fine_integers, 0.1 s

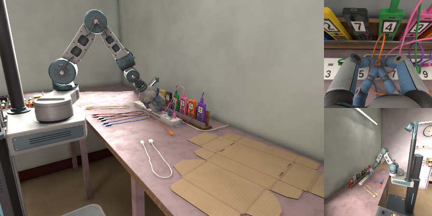R 603 58 52, 63 -2 -78, -56 -71 -43, 10, tips 0 -20 155, 19 0 156, 0 9 152, -7 0 151. Base. Camera -42 -921 416, 54 79 -30, 83 -56 1
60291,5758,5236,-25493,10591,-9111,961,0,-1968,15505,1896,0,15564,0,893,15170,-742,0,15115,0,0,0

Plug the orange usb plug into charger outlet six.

60289,5782,4457,-25563,10633,-8978,13,0,1311,13228,-2804,0,11364,0,-2788,11680,2849,0,11725,-2,0,-3
